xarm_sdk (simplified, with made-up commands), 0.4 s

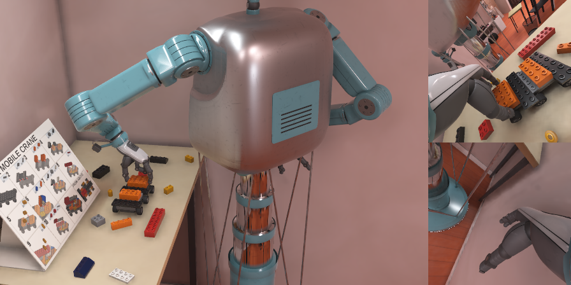R 93 -275 -11, -28 -30 -91, 87 33 -38, 96, tips 15 -12 123, 21 106 124, 4 106 125. L 277 277 54, -1 0 -100, 73 68 0, 42, tips 15 -9 125, 15 -87 125, 6 -44 63. Base. Camera -1142 999 982, 72 -53 -45, -59 -80 -1
right.set_servo_cartesian([92.8, -274.7, -11.5, -157.6, 9.9, 114.8])
right.set_gripper_position(850)
right.move_thumb(15.0, -12.0, 123.1)
right.move_index(21.2, 105.7, 124.2)
right.move_middle(4.0, 106.2, 125.3)
left.set_servo_cartesian([276.9, 277.4, 53.9, -179.8, -0.5, 133.1])
left.set_gripper_position(370)
left.move_thumb(14.7, -8.6, 124.6)
left.move_index(15.0, -86.6, 125.3)
left.move_middle(6.3, -44.1, 63.0)
base.move(0.0, 0.0, 0.0)

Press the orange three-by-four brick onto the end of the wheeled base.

right.set_servo_cartesian([93.0, -274.7, -11.3, -157.6, 9.9, 114.8])
right.move_thumb(15.0, -11.9, 123.1)
right.move_index(21.2, 105.6, 124.3)
left.set_servo_cartesian([277.1, 277.8, 76.3, -179.8, -0.5, 133.1])
left.set_gripper_position(437)
left.move_thumb(14.7, -1.6, 124.6)
left.move_index(14.9, -91.2, 125.3)
left.move_middle(6.3, -42.9, 71.5)
